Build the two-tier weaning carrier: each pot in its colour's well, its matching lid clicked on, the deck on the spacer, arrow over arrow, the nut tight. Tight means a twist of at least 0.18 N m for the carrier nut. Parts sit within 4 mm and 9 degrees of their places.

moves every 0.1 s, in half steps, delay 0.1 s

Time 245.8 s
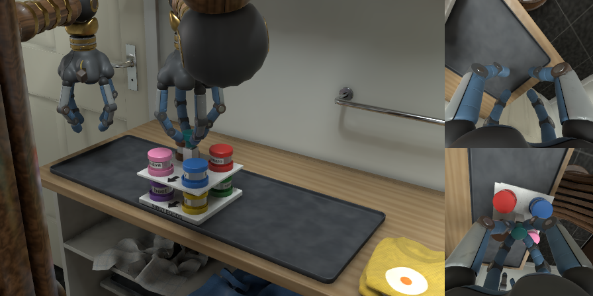C523 R485602507500600500402500480029t500476678i525500678m500524678r476500678e499532404 L421612554500600500441500419062t500541679i541500678m500460679r460500678e390535454

R500498497500596500500
R500498497500596500500
R500498497500596500500
R499498498500596500500
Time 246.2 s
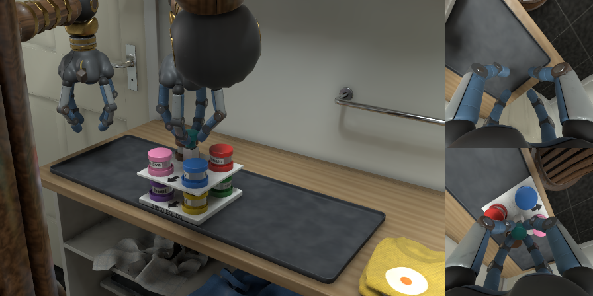C523 R485602507500600500414500552028t500476678i525500678m500524678r476500678e497532403 L421612554500600500441500419062t500541679i541500678m500460679r460500678e390535454

R499498498500594500500
R500498497500594500500
R500496497500596500500
R499496498500594500500
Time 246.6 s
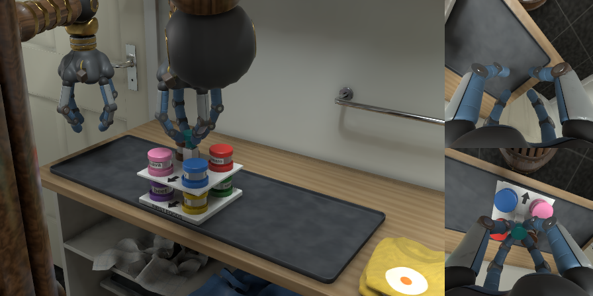C523 R485602507500600500472500596028t500476678i525500678m500524678r476500678e496533403 L421612554500600500441500419062t500541679i541500678m500460679r460500678e390535454

R499498498500592500500
R499498498503590500500
R499496498503590500500
R499496498500592500500
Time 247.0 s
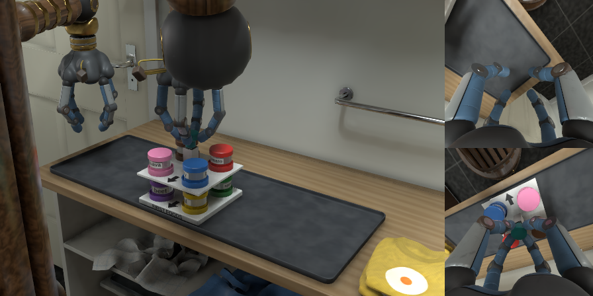C523 R485602507500600500549500587028t500476678i524500678m500524678r476500678e494533403 L421612554500600500441500419062t500541679i541500678m500460679r460500678e390535454

R499498498500592500500
R499498498500592500500
R500496497500592500500
R500498497502590499500
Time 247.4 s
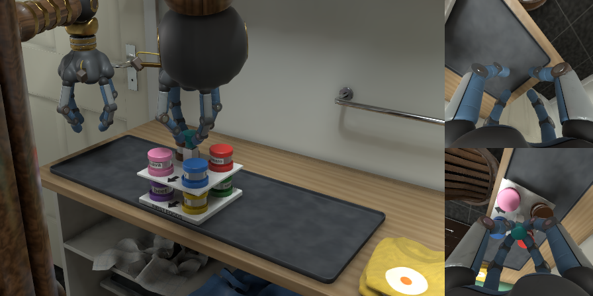C523 R485602507500600499591500541028t500476678i524500678m500524678r476500678e494533403 L421612554500600500442500419062t500541679i541500678m500460679r460500678e390535454

R502498499502590499500
R499496498500592500500
R502496499500592500500
R502498499502592499500
